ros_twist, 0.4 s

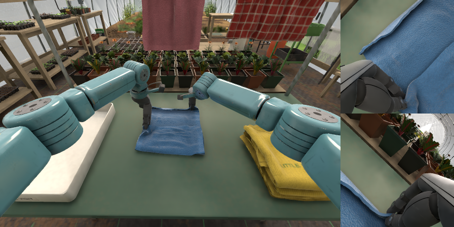R 764 -104 26, 11 1 -99, 99 0 11, 0, tips 15 36 125, 21 50 125, 4 48 124. L 628 98 27, -58 1 -81, -81 0 58, 0, tips 15 -44 124, 21 -52 126, 4 -49 126. Base. Head 0 40. Camera 206 0 450, 77 0 -64, 0 -100 0

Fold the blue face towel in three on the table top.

right_twist: {linear: {x: 0.000, y: 0.000, z: 0.000}, angular: {x: 0.00, y: 0.00, z: 0.00}}
right_gripper: {position: 0.000}
right_thumb: {thumb_x: 0.000, thumb_y: 0.000, thumb_z: 0.000}
right_index: {index_x: 0.000, index_y: 0.000, index_z: 0.000}
right_middle: {middle_x: 0.000, middle_y: 0.000, middle_z: 0.000}
left_twist: {linear: {x: 0.003, y: 0.003, z: 0.004}, angular: {x: -0.02, y: 0.00, z: 0.02}}
left_gripper: {position: 0.000}
left_thumb: {thumb_x: -0.005, thumb_y: 0.051, thumb_z: 0.025}
left_index: {index_x: 0.003, index_y: -0.041, index_z: 0.017}
left_middle: {middle_x: -0.001, middle_y: -0.031, middle_z: 0.009}
cmd_vel: {linear: {x: 0.000, y: 0.000}, angular: {z: 0.000}}
head: {pan: 0.00, tilt: 0.00}
